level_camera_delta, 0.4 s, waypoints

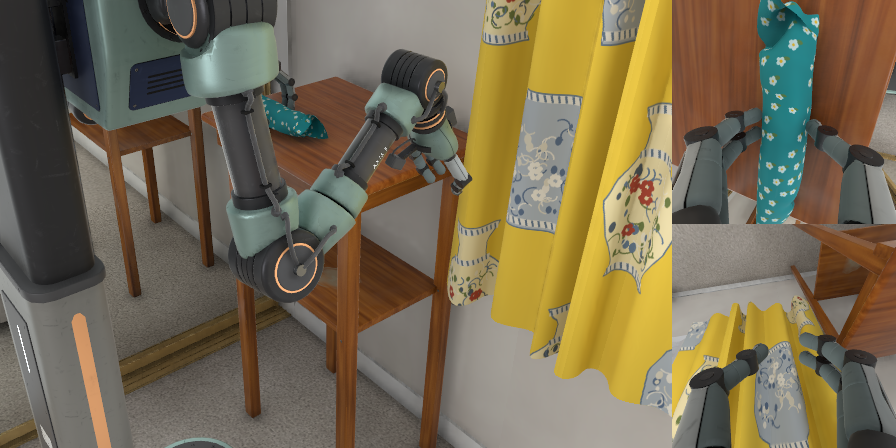R 182 573 1102, 30 87 39, -60 -14 79, 33, tips 0 -26 145, 12 25 146, -12 24 146. L -124 632 1524, 34 94 8, -70 31 -65, 48, tips 0 33 146, 12 -32 147, -12 -32 147. Base. Camera 1569, 0 51 86, 100 -1 0

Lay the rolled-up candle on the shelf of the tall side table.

R500500500500500500501i500500500m500500500 L500502500500500500479t500478493i500516496m500517496 B500500500
